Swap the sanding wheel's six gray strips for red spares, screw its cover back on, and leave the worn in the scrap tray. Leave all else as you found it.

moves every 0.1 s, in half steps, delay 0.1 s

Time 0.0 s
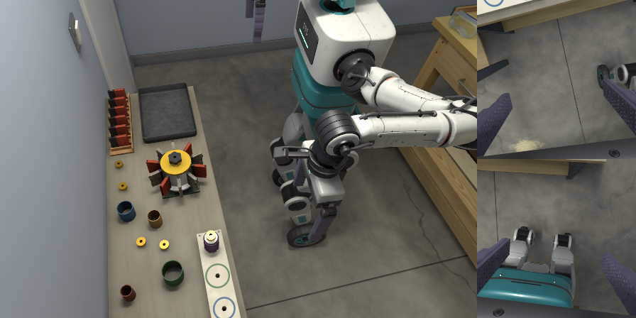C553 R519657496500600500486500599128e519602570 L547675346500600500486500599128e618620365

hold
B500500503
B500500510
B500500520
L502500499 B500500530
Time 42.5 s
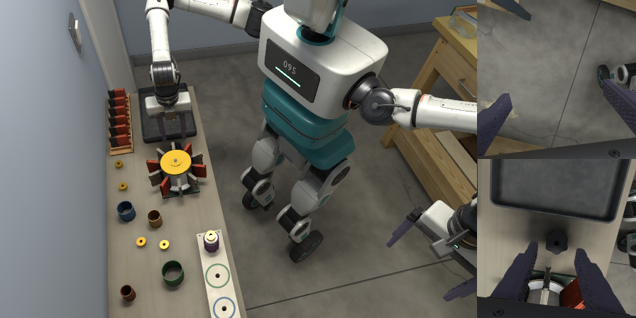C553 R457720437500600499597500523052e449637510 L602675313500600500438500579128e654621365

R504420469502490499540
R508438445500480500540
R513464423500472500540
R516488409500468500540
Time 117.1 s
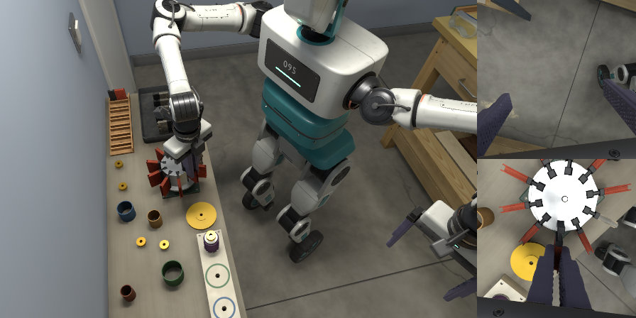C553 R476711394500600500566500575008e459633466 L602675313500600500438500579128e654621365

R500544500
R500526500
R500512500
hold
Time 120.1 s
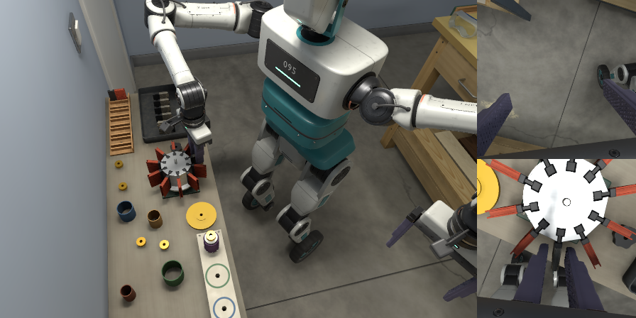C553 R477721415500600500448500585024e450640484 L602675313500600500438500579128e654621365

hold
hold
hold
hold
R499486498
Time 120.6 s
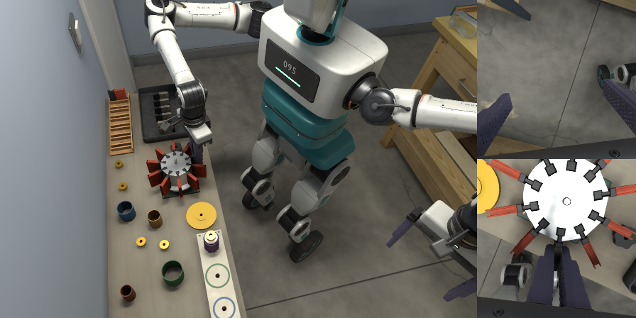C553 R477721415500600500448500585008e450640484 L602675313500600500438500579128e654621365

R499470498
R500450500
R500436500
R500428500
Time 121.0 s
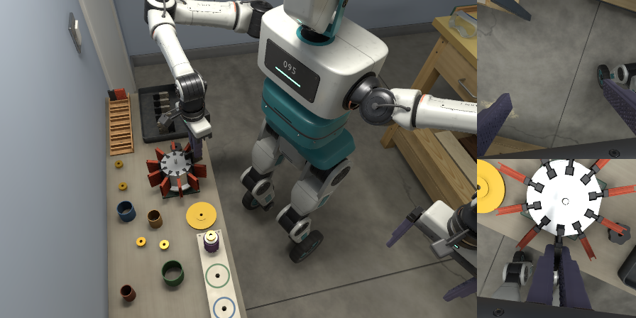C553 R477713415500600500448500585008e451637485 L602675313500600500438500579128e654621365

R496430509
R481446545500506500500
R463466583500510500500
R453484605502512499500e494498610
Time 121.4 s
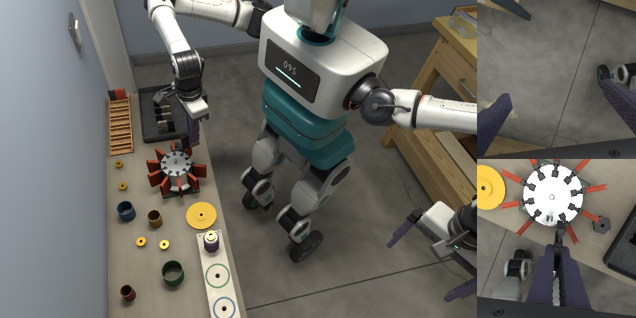C553 R475700419500600499449500586008e451631491 L602675312500600500438500579128e654621365

R452496611502512499500
R452500611503510501500
R452502611503510501500
R452502611503512501500
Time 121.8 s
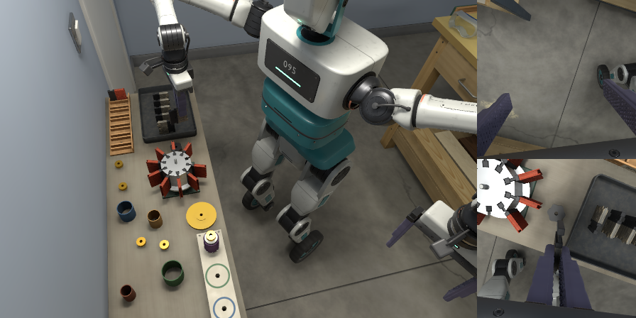C553 R465698443500600499457501590008e451633517 L602675313500600500438500579128e654621365

R450500612503512501500
R450500612503512501500
R450500612501512502500
R450500612501512502500
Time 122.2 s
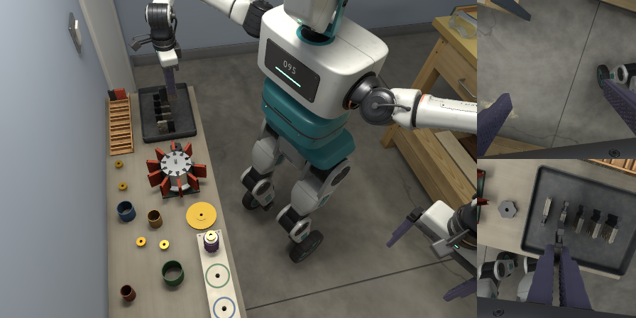C553 R454698467500600499466501594008e458641542 L602675313500600500438500579128e654621365

R450504612503512501500
R452518607502510499500
R455540597502510499500
R468574570503508501500
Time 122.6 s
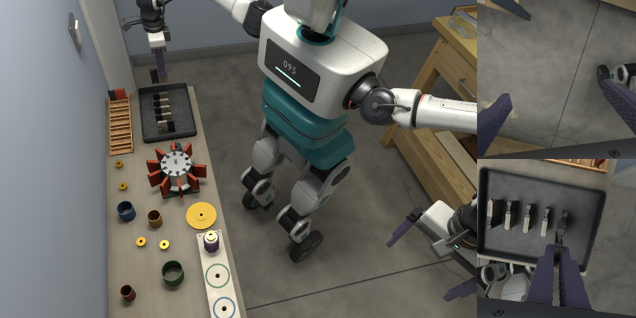C553 R443700491501600499474501596008e471650559 L602675313500600500438500579128e654621365

R483600537
R492596514
R498578504
R500556500
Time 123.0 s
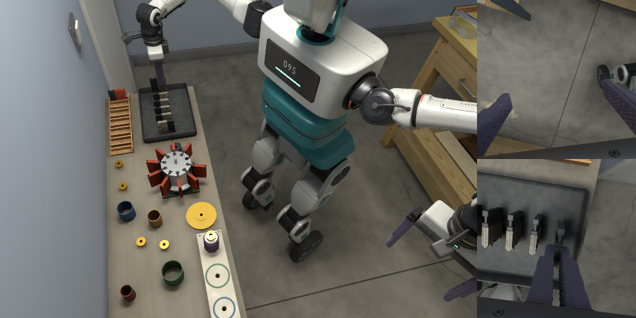C553 R438718501501600500477500597008e477654565 L602675313500600500438500579128e654621365

R500538500
R500524500
R499516498
R499508498
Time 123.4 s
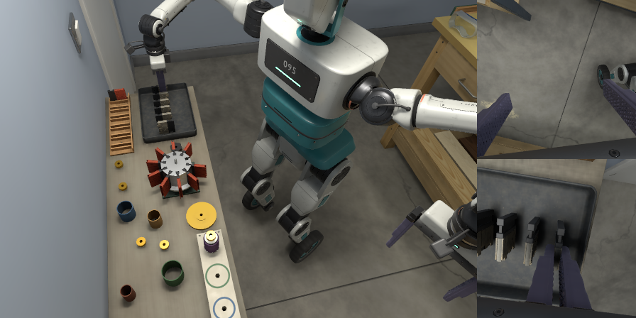C553 R438728501500600500477500597008e477654565 L602675313500600500438500579128e654621365

hold
R500500500
hold
R500500500500500500516
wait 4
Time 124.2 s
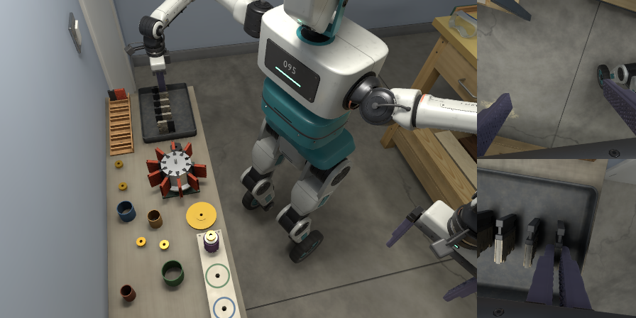C553 R438729501500600500477500597011e477654565 L602675313500600500438500579128e654621365

hold
R500498500
R500492500
R500482500
R500466500
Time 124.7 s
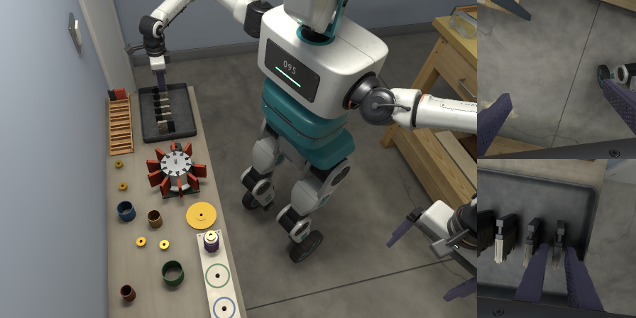C553 R438728501500600500477500597024e477654565 L602675313500600500438500579128e654621365

R493454500
R463452495
R429456488
R404472483
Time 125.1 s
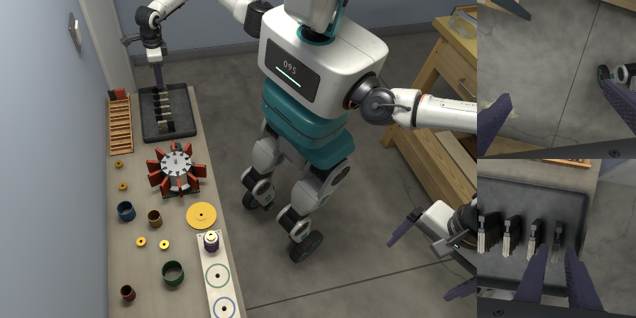C553 R435719501500600500477500597024e476653564 L602675313500600500438500579128e654621365

R392490483
R391502481
R394506482
R419514488e460492445
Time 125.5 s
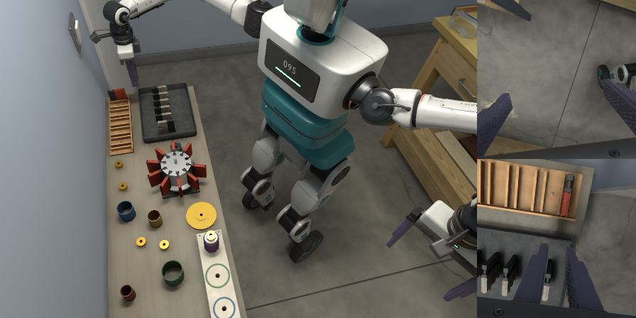C553 R413715497501600500477501597024e463650551 L602675313500600500438500579128e654621365

R445520492e477494465
R472514497
hold
R498500501499502503500
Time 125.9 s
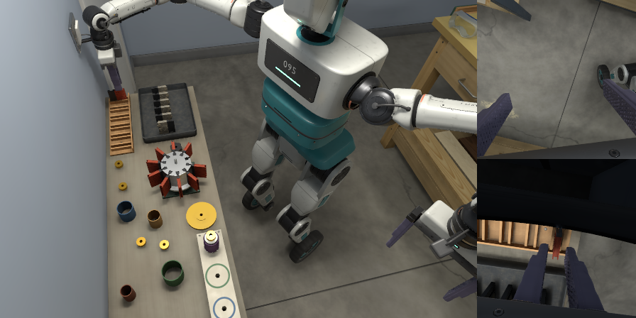C553 R400718494501600500477500597024e457649542 L602675313500600500438500579128e654621365

hold
R500500500
R500504500
R500518500
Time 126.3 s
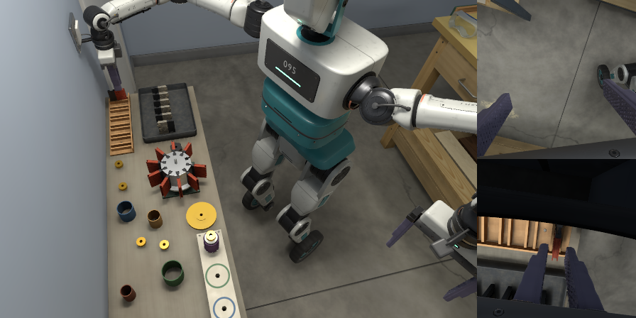C553 R400718494500600500478500597024e458649542 L602675313500600500438500579128e654621365

R500534500
R500542500
R500540500
R500524500
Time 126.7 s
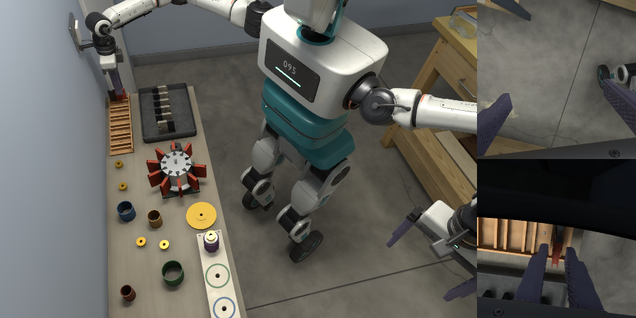C553 R400724494500600500478500597024e457651542 L602675313500600500438500579128e654621365

hold
hold
R501500502500500500476
hold
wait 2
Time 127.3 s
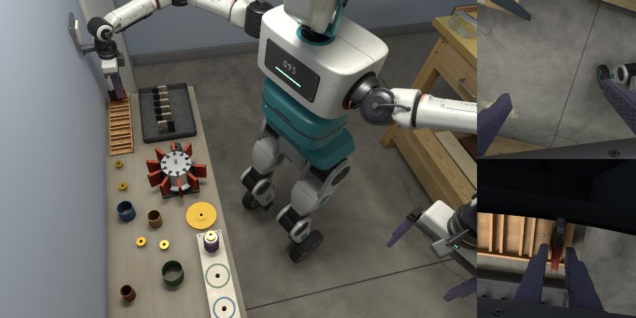C553 R400728495500600500478500597024e457652542 L602675313500600500438500579128e654621365

hold
hold
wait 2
R499492498
R499480498
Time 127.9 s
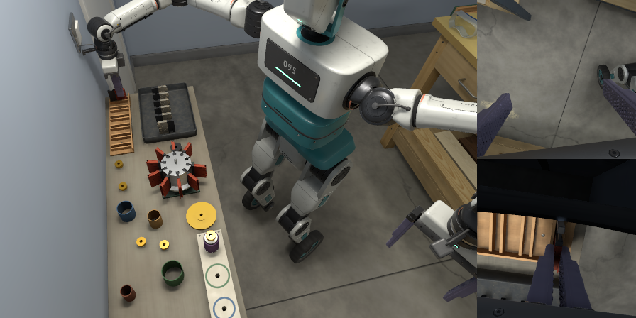C553 R400728495500600500478500597008e457652542 L602675313500600500438500579128e654621365

R500466500
R503450501
R516422499
R532402499502498499500
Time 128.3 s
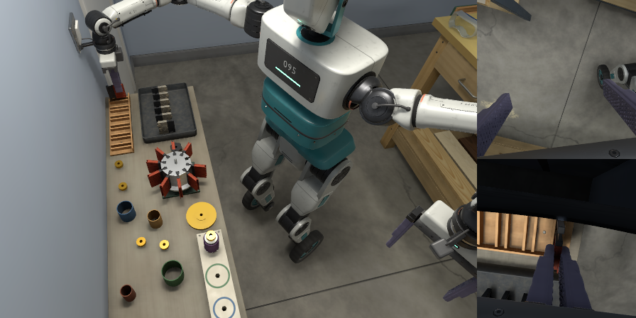C553 R400721494500600500478500597008e458650543 L602675313500600500438500579128e654621365

R551404480502496499500
R566422455501494497500
R576454433501492497500e498480494
R580482416499490498500
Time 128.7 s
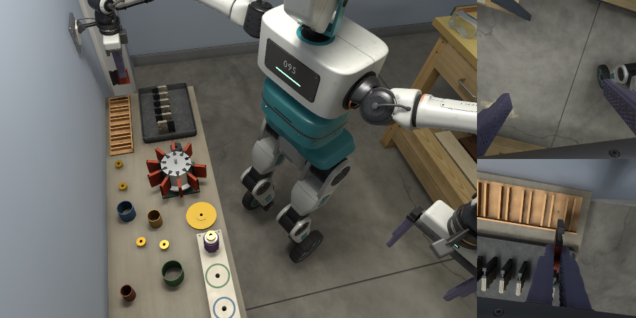C553 R410701490499600500475500597008e459647545 L602675313500600500438500579128e654621365

R580496409499490498500
R579502407499490498500
R580502406499490498500
R581500408499490498500
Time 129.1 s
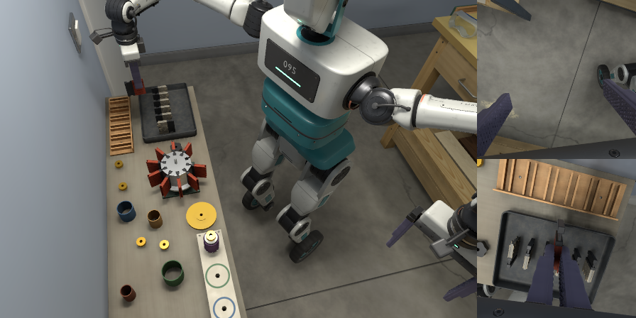C553 R428698471499600500468500595008e456644539 L602675313500600500438501579128e654621365

R580500409499490498500e476478437
R580502409499490498500
R580500409499490498500
R578500410499490498500
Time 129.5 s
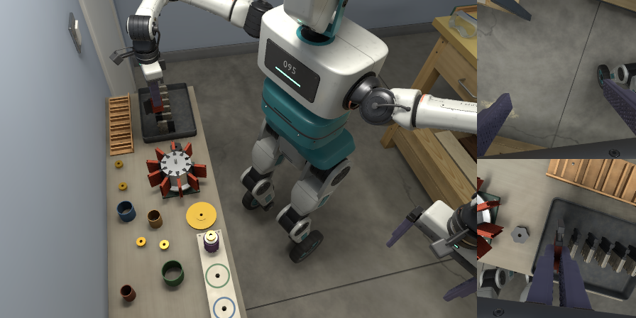C553 R446699451500600500461499592008e451640525 L602675313500600500438501579128e654621365

R577500409499490498500
R580502409500490500500e494480402
R580502409498490501500e502480399
R575506412497490499500e507490403
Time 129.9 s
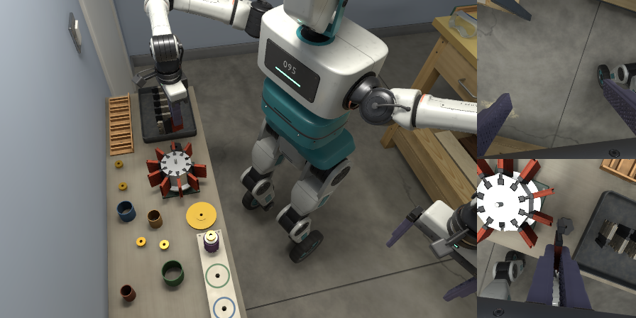C553 R464699431500600501454499589008e449636504 L602675313500600500438501579128e654621365

R559520432499492498500e509500421
R539532454499494498500
R518528477
R506520494
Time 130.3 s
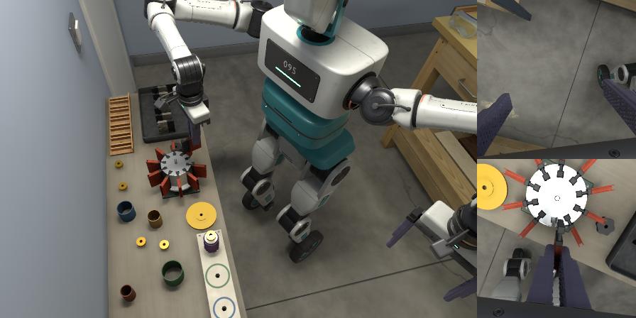C553 R477703416500600501449499586008e451635486 L602675313500600500438501579128e654621365

R500516500
R498514501
R498508501
hold
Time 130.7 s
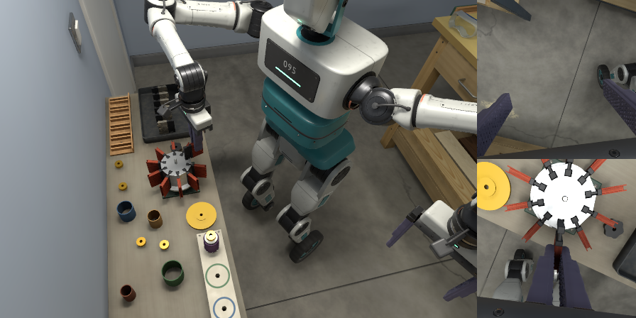C553 R478707415500600500448500586008e451637485 L602675313500600500438500579128e654621365

hold
R500520500
R500540500
R500554500
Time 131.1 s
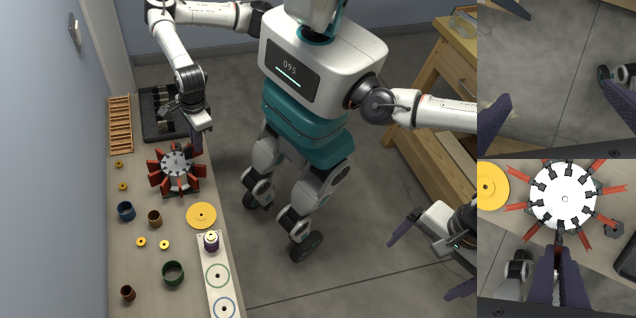C553 R478709416500600500448500586008e450638485 L602675313500600500438500579128e654621365

R500556500
R500544500
R500526500
R500510500
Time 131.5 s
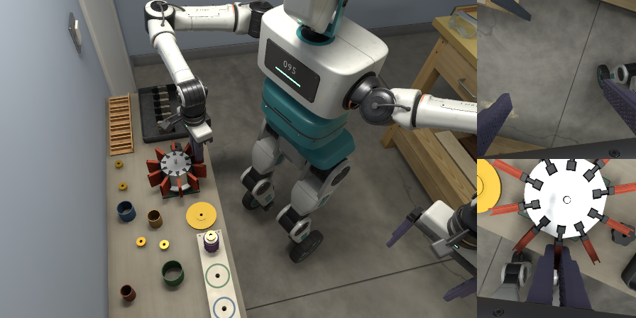C553 R478720416500600500448500586008e450644485 L602675313500600500438500579128e654621365

hold
R500502500500500500500
hold
R500502500500500500516
hold
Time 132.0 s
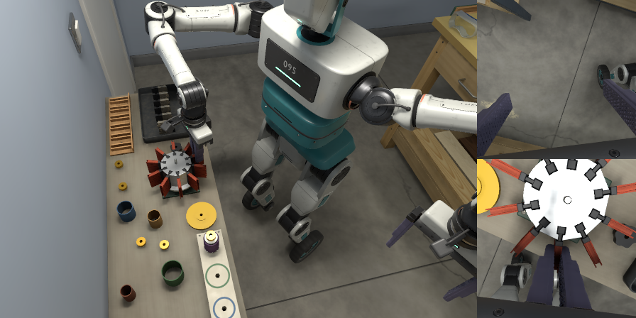C553 R478721416500600500448500586008e450645485 L602675313500600500438500579128e654621365

hold
R500502500
R500498500
R500488500
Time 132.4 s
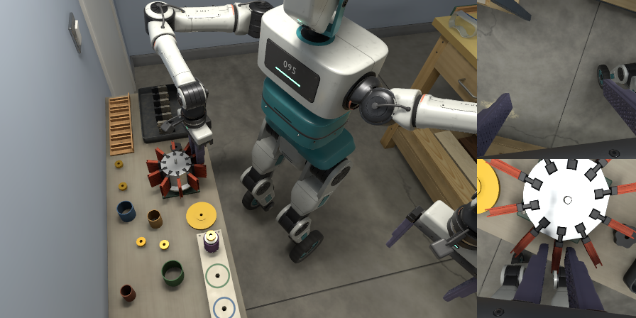C553 R478721416500600500448500586024e450645485 L602675313500600500438500579128e654621365

R500476500
R500460500
R501448494500506500540
R502446470500534500540
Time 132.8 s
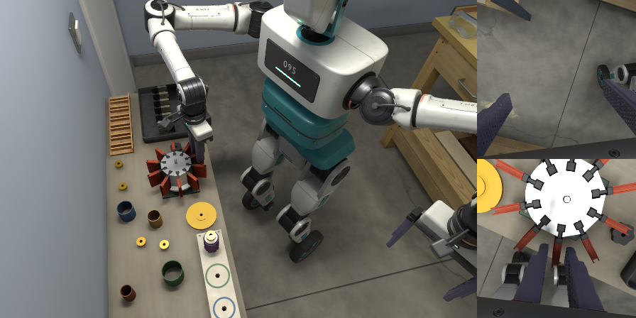C553 R478716416500600500448500586024e450642485 L602675313500600500438500579128e654621365

R506454442500566500540e520468449
R507472425500586500540e528472432
R506488420500594500540e530486429
R508498419500596500540e535492428
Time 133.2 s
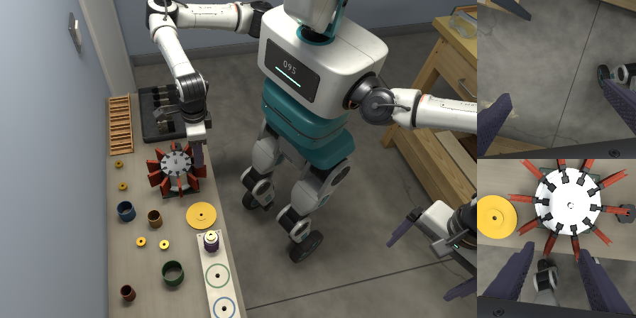C553 R479706405500600500489500599064e454636475 L602675313500600500438501579128e654621365

R507500417500596500500
R507502417498596501500
R508510419498594501500
R507530425498586501500
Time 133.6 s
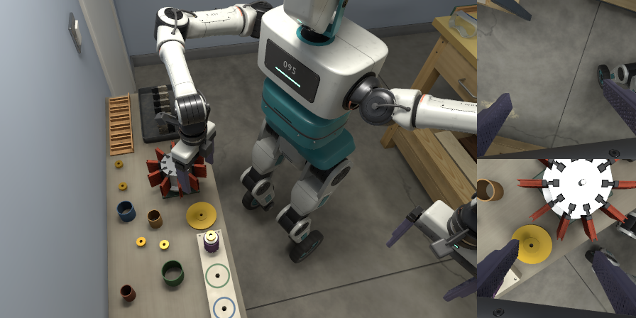C553 R481706387500600501559499581104e463635459 L602675313500600500438501579128e654621365

R504550436498574501500
R503566463498544501500
R500572488
R497564499497502502500
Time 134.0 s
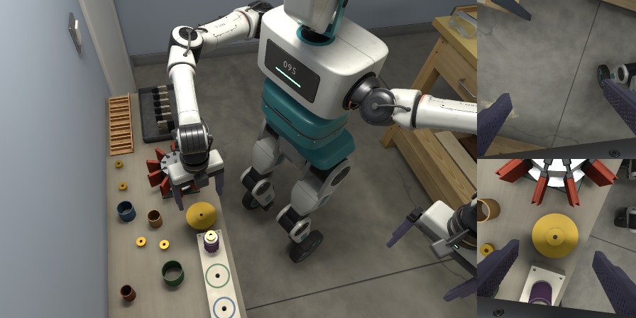C553 R482716374501600501591499541104e472641447 L602675313500600500438501579128e654621365

R500548500
R500524500
hold
hold
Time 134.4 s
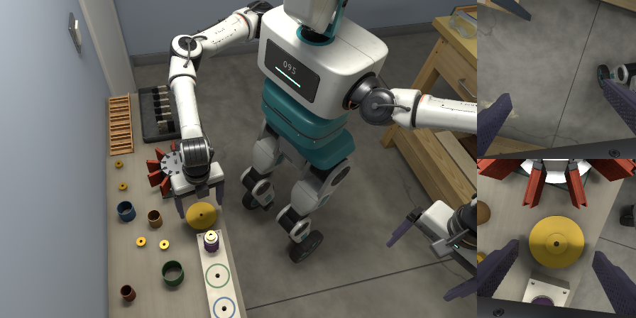C553 R482726374500600500592500540104e471646447 L602675313500600500438500579128e654621365

R498516501
R498532501
R498540501
R500540500
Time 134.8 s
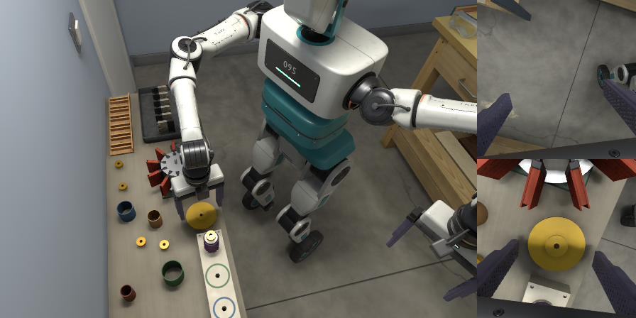C553 R482730374500600500592500540104e471648447 L602675313500600500438500579128e654621365

R502538499
R500530500
R500518500
R500506500
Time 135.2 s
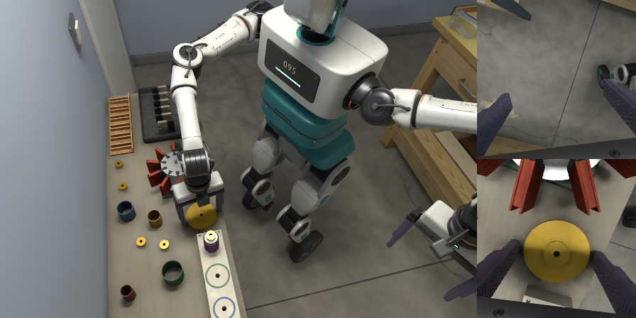C553 R482738374500600500592500540104e472653446 L602675313500600500438500579128e654621365

hold
R500500500500500500460
R500498500500500500460
R500498500500500500460
hold
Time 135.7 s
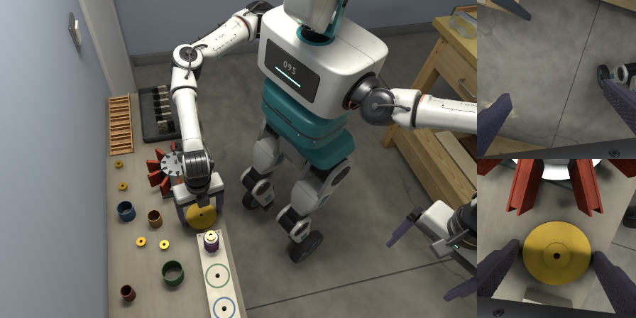C553 R482738374500600500592500540104e472653446 L602675313500600500438500579128e654621365

R500500500500500500460
R500500500500500500490
R500500500500500500490
R500500500500500500490
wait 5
R500480500
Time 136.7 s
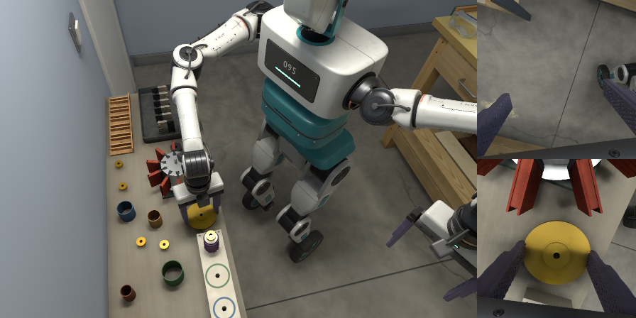C553 R482738374500600500592500540084e472653446 L602675313500600500438500579128e654621365

R500456500
R500432500
R500416500
R500408500
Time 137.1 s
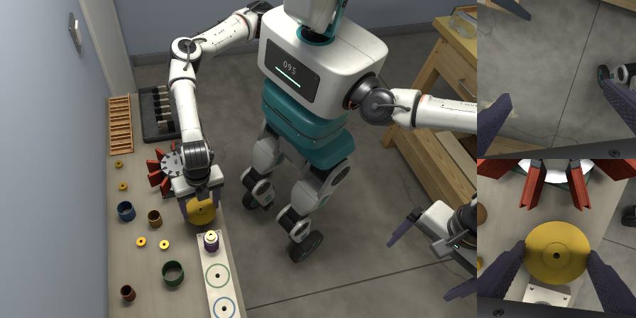C553 R482727374500600499592501540084e471648447 L602675313500600500438500579128e654621365

R498408504
R486410526
R472418549
R456448573e454460569
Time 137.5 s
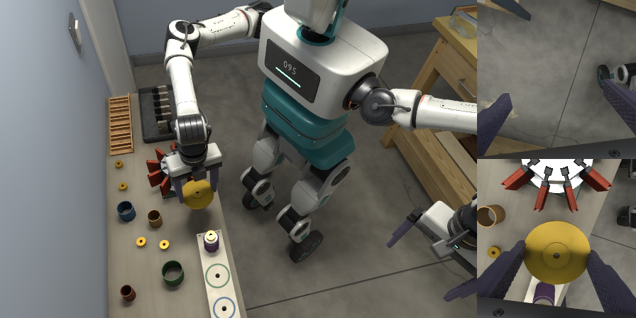C553 R481709376499600500592501540084e470638450 L602675313500600500438500579128e654621365

R445478592e446474586
R440498600e447488595
R442508596
R456522576
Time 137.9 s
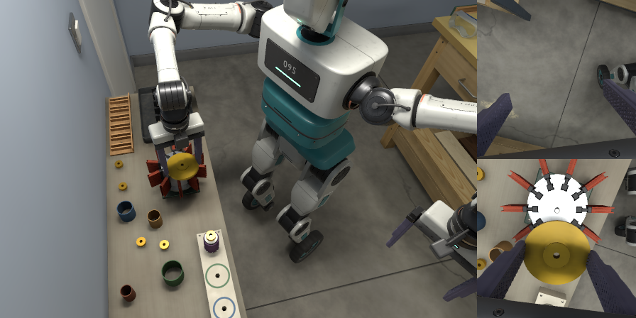C553 R467702397500600499592501540084e458632469 L602675313500600500438500579128e654621365

R470532550
R486530523
R495520508502500499500
R500514500
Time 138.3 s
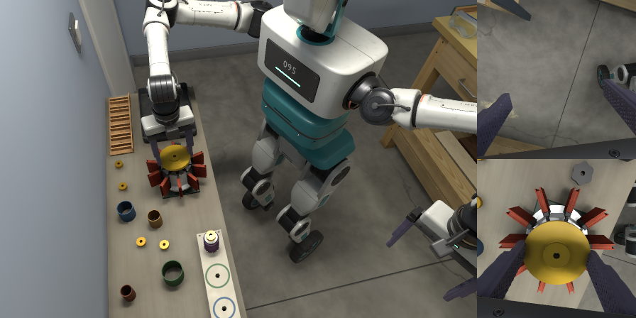C553 R462708406500600500592500540084e453634480 L602675313500600500438500579128e654621365

R500512500
hold
R500502500
hold
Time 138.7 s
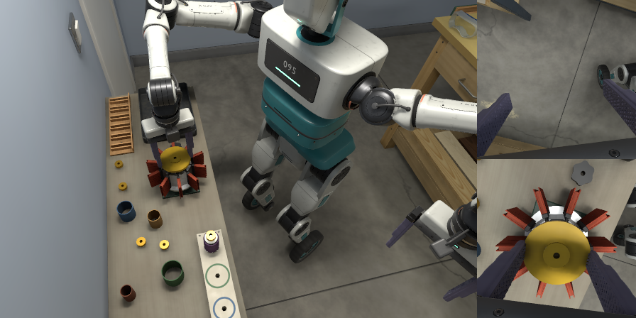C553 R462710406500600500592500540084e452635480 L602675313500600500438500579128e654621365

hold
R502508499
R500516500
R500520500
R500518500
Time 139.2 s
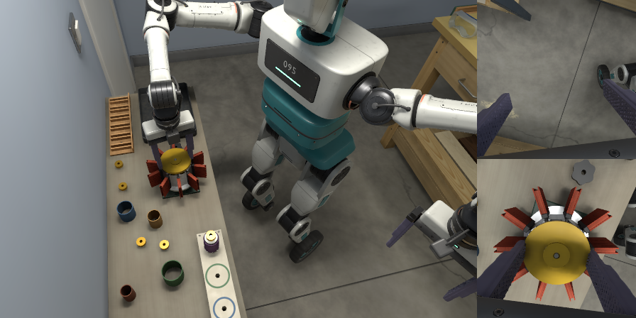C553 R462713406500600500592500540084e452636480 L602675313500600500438500579128e654621365

R500510500
hold
hold
R500504500500500500520
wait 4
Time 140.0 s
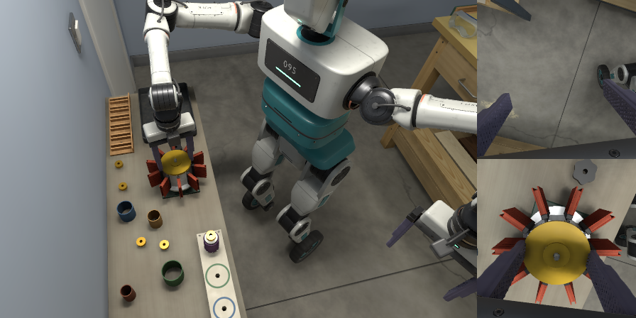C553 R462714406500600500592500540084e452637480 L602675313500600500438500579128e654621365

hold
R500502500
hold
R500494500
R500474500
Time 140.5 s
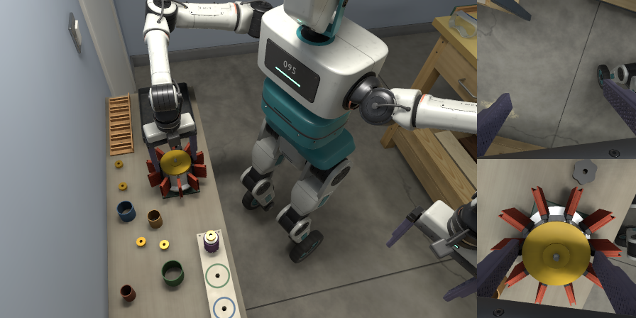C553 R462715406500600500592500540104e452637480 L602675313500600500438500579128e654621365

R499454506500502500460
R494454542500506500460
R486468582500512500460
R484484605500516500500
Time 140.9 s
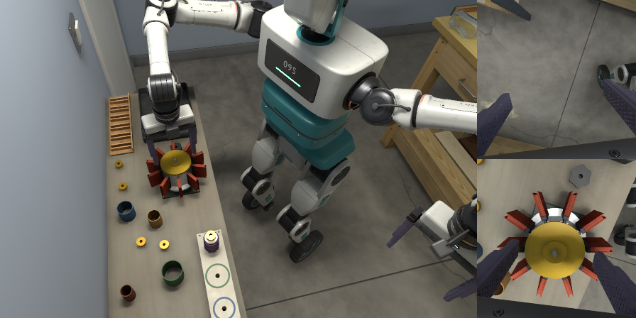C553 R462708407500600500592500539104e452634484 L602675313500600500438500579128e654621365

R484502610502518499461
R486534594502516499500e496514590
R489560573502512499500e498524568
R494572542e497528533
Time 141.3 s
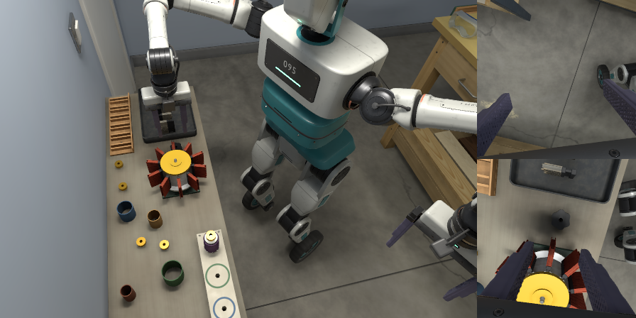C553 R457708432499600499596501526064e449635507 L602675313500600500438500579128e654621365

R497572514502502499500
R500560500
R502542499
R500522500
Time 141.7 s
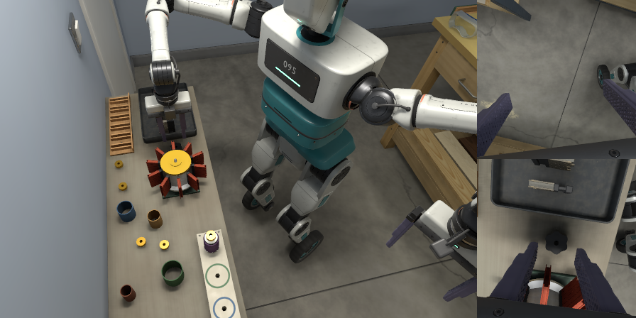C553 R457723437500600500597500524052e448641510 L602675313500600500438500579128e654621365

hold
hold
hold
R500514500
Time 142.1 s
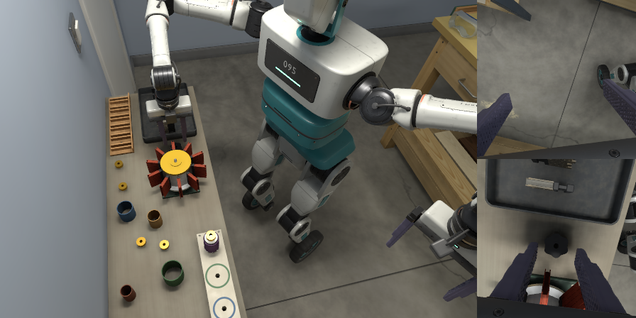C553 R457726437500600500597500524052e448642510 L602675313500600500438500579128e654621365

R500532500500502500500
R500540500
R500540500
R500536500
